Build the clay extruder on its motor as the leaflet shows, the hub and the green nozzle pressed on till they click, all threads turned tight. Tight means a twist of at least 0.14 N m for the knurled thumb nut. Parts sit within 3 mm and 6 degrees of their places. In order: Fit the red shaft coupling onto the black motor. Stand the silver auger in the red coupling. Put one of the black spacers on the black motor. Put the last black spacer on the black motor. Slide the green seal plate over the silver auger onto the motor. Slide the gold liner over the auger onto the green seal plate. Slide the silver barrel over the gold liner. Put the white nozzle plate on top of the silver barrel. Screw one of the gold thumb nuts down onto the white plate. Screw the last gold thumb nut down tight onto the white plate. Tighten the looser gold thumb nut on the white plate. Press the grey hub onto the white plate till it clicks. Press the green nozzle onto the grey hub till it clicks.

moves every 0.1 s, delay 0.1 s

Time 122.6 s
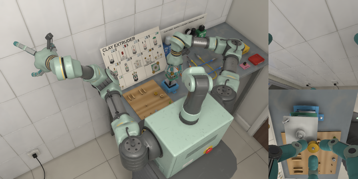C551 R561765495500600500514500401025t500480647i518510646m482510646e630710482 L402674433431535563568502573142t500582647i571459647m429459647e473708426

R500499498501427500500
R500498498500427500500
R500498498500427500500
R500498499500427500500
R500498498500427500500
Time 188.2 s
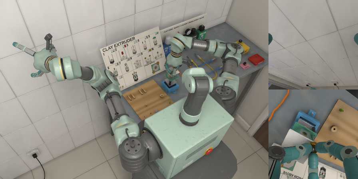C551 R561766495499600502412500453008t500489643i511506643m489507644e630715482 L402674432431535563568502573142t500582647i571459647m429459647e473708426

R503515499499501499500
hold
R503515499499503499500
R503515499499513499500
R503515499499524499500
R503515499499531499500
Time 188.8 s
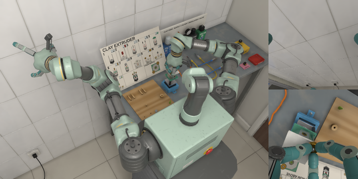C551 R561766495499600502409500459008t500489643i511506643m489507644e630716482 L402674432431535563568502573142t500582647i571459647m429459647e473708426

R503515499499533499500
R503515499499533500500
R503515499499534500500e500511498
R503515499499534500500
R503515499499534499500
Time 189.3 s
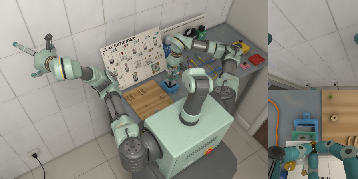C551 R561766495499600502400499505009t500489643i512506644m489507644e629718481 L402674432431535563568502573142t500582647i571459647m429459647e473708426

R503515498498534499500
R503515498498531499500
R503515498499521499500
R503515498499511499500
hold
